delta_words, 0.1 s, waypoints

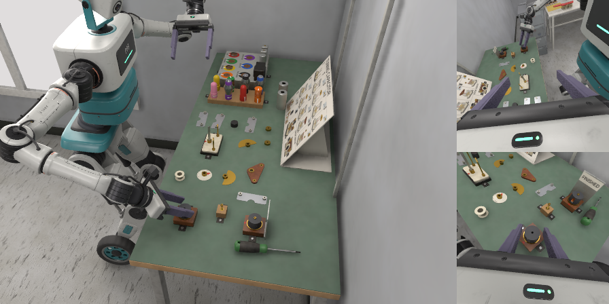R -136 954 792, 60 71 37, 52 1 -85, 57. L -144 709 1345, -8 59 -81, -98 11 18, 128. Base. Camera 1014, 0 67 74, 100 -1 0

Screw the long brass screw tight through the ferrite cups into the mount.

R right 20 up 20 away 10 tipnear 5 ccw 3 tipleft 6 close 31 L near 1 B500500500
